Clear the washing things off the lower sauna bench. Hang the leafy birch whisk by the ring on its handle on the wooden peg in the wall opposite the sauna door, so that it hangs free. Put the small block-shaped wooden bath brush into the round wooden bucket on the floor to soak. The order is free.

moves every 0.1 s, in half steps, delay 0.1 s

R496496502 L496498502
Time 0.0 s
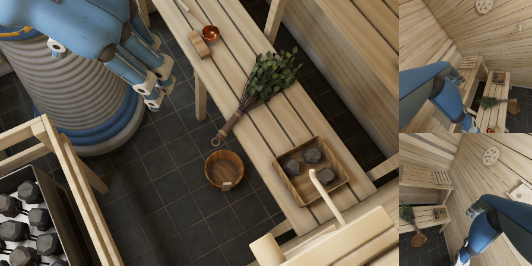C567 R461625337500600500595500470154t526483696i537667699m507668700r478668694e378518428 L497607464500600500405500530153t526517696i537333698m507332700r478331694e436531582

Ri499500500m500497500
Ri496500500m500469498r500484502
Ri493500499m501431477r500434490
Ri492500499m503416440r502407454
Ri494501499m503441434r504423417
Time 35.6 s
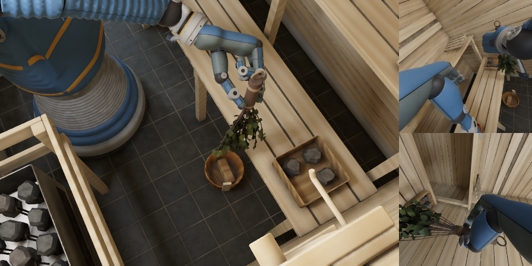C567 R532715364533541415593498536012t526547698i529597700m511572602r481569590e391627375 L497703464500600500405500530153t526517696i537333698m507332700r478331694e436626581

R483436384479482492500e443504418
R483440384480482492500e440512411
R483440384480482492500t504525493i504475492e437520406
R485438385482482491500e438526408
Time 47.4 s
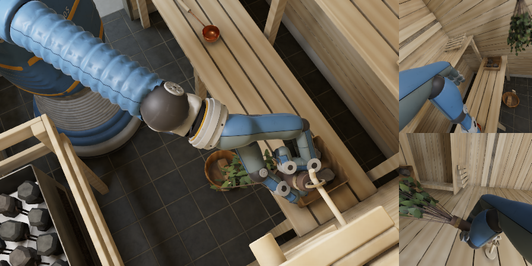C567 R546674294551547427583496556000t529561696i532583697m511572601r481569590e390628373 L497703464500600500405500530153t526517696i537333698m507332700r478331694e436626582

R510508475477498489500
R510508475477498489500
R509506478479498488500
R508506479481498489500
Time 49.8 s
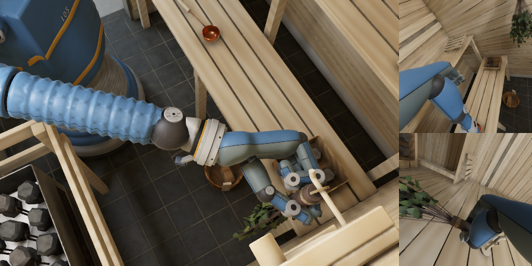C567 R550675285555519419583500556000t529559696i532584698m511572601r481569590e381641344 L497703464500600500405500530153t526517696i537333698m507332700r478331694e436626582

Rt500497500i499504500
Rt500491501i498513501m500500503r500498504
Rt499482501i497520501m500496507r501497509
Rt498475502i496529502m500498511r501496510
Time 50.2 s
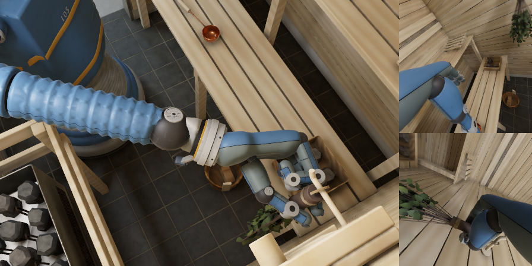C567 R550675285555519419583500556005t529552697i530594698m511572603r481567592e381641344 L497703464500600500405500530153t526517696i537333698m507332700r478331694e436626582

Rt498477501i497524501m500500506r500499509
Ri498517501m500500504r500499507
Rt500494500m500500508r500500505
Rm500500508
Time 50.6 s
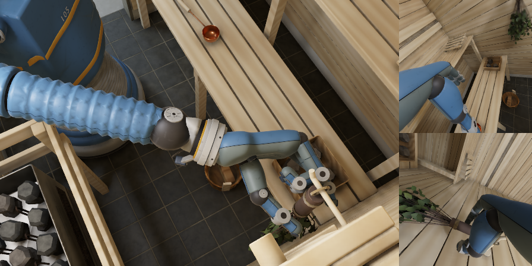C567 R550675285555519419583500556042t526527698i527621700m511570612r481565603e381641344 L497703464500600500405500530153t526517696i537333698m507332700r478331694e436626582

hold
Rm500501502r500500501
hold
hold
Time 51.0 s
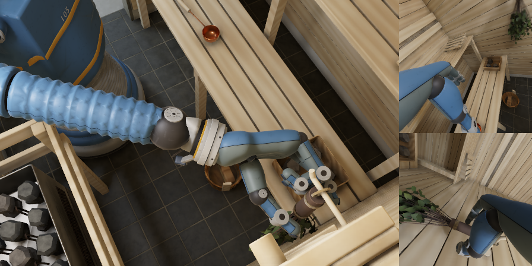C567 R550675285555519419583500556046t527526698i526624700m511570619r482565606e381641344 L497703464500600500405500530153t526517696i537333698m507332700r478331694e436626582

hold
hold
hold
hold
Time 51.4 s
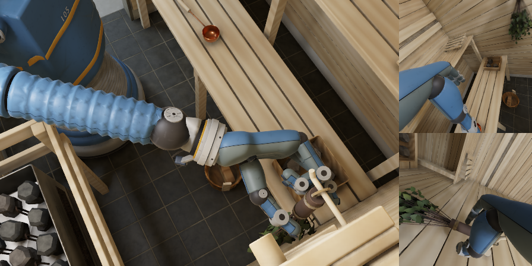C567 R550675285555519419583500556046t527526698i526624700m511570620r482565606e381641344 L497703464500600500405500530153t526517696i537333698m507332700r478331694e436626582

hold
Rm499500500
hold
hold
R493498512
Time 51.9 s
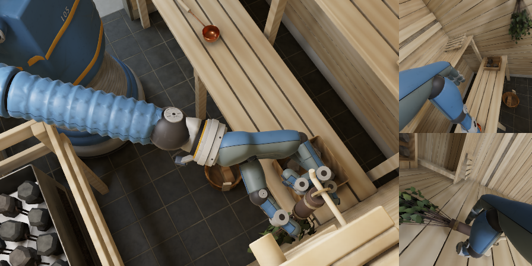C567 R550675285555519419583500556046t527526698i527624700m510570620r482565606e381641344 L497703464500600500405500530153t526517696i537333698m507332700r478331694e436626582

R483504530
R471506551e485490501
R461504572e477480507
R455502583e473474513
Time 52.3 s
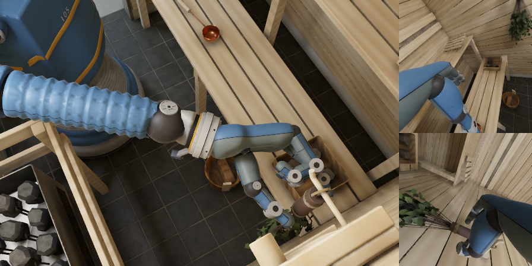C567 R546676293556518419582499557046t527526698i527624700m510570620r482565607e375639342 L497703464500600500405500530153t526517696i537333698m507332700r478331694e436627582

R454504589m501500500
R454504590
R455504588
R458504580
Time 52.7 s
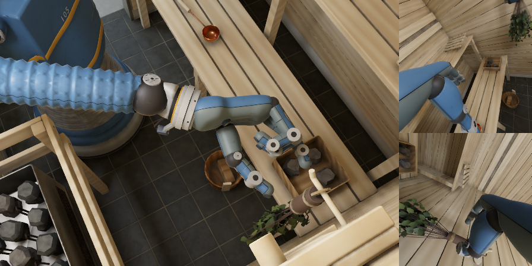C567 R539677307556518419582499557046t527526698i527624700m511570620r482565607e369635343 L497703464500600500405500530153t526517696i537333698m507332700r478331694e436627582

R465504566
R478502546e501486515
R489498523e509494509
Re514500507
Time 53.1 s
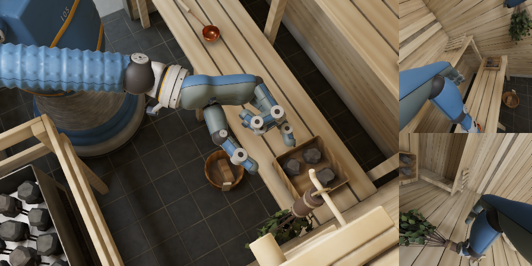C567 R533678318556518419582499557046t527526698i527624700m511570620r482565607e364630346 L497703464500600500405500530153t526517696i537333698m507332700r478331694e436626581

hold
hold
hold
hold
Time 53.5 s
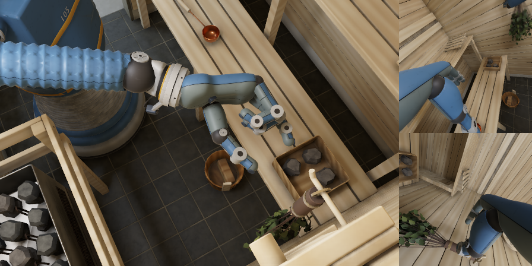C567 R533678318555519419583500556046t527526698i527624700m511570620r482565607e364630346 L497703464500600500405500530153t526517696i537333698m507332700r478331694e436627581

R497496504
R498496505
hold
hold
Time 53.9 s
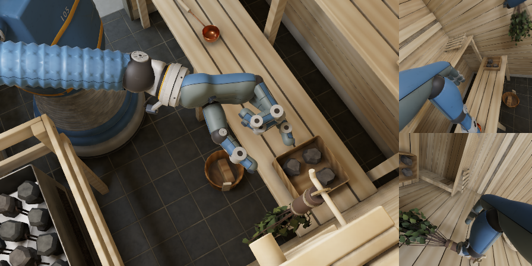C567 R533678318555519419583500556046t527526698i527624700m511570620r482565607e364630347 L497703464500600500405500530153t526517696i537333698m507332700r478331694e436626581

hold
hold
hold
hold
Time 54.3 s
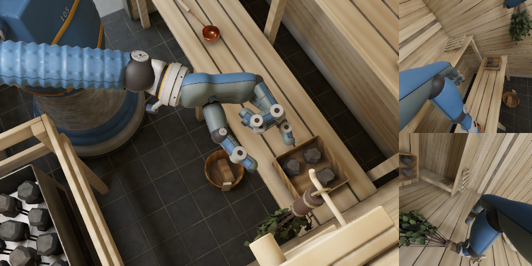C567 R533678318555519419583500556046t527526698i527624700m511570620r482565607e364630347 L497703464500600500405500530153t526517696i537333698m507332700r478331694e436626581

hold
hold
hold
hold
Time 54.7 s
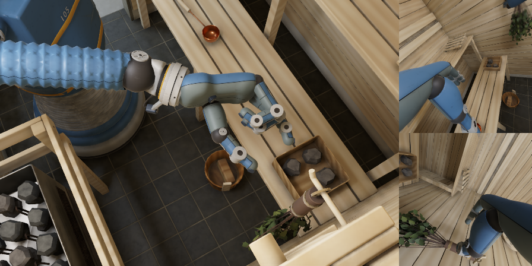C567 R533678318555519419583500556046t527526698i527624700m511570620r482565607e364630347 L497703464500600500405500530153t526517696i537333698m507332700r478331694e436626581

hold
hold
hold
hold
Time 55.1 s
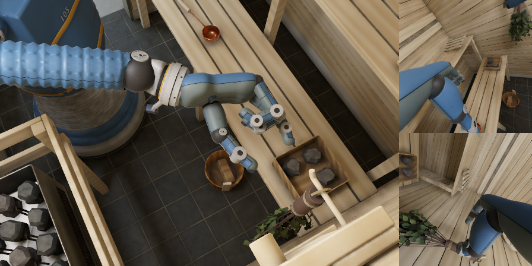C567 R533678318555519419583500556046t527526698i527624700m511570620r482565607e364630347 L497703464500600500405500530153t526517696i537333698m507332700r478331694e436626581

hold
hold
hold
hold
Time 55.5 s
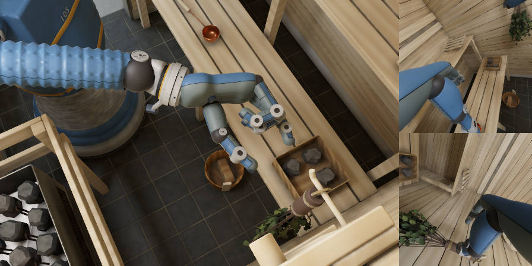C567 R533678318555519419583500556046t527526698i527624700m511570620r482565607e364630347 L497703464500600500405500530153t526517696i537333698m507332700r478331694e436626581

hold
hold
hold
hold
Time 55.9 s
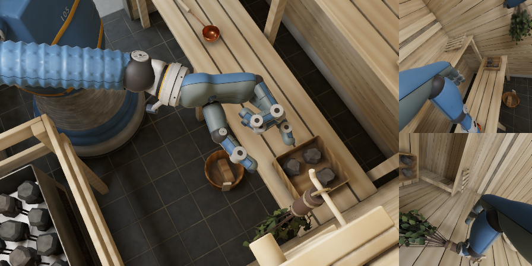C567 R533678318555519419583500556046t527526698i527624700m511570620r482565607e364630347 L497703464500600500405500530153t526517696i537333698m507332700r478331694e436626581

hold
hold
hold
hold
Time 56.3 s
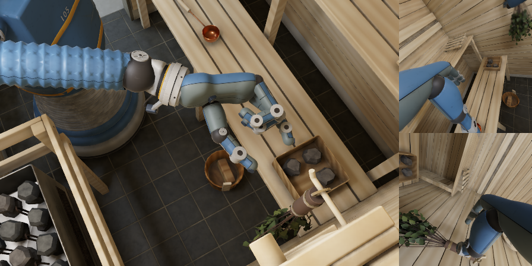C567 R533678318555519419583500556046t527526698i527624700m511570620r482565607e364630347 L497703464500600500405500530153t526517696i537333698m507332700r478331694e436626581

done
